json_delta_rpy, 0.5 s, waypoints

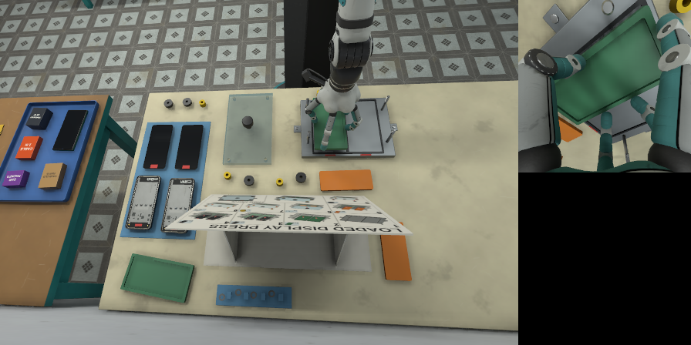R 440 170 53, 0 0 -100, -31 95 1, 80, tips 0 -49 147, 90 -29 145, 26 40 147, -26 40 146, -90 -29 145. Base. Camera 915 194 739, -34 -22 -92, -35 93 -10

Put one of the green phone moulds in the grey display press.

{"arm": {"position": {"x": 0.6, "y": 0.3, "z": -10.0}, "rotation": {"roll": -0.1, "pitch": -0.4, "yaw": 0.0}, "grip": 0.42, "thumb": {"thumb_x": 0.0, "thumb_y": 13.2, "thumb_z": -3.5}, "index": {"index_x": -0.3, "index_y": 0.0, "index_z": 0.1}, "middle": {"middle_x": -3.7, "middle_y": -10.5, "middle_z": -2.1}, "ring": {"ring_x": 3.5, "ring_y": -9.7, "ring_z": -2.2}, "little": {"little_x": 0.3, "little_y": 0.0, "little_z": 0.1}}}
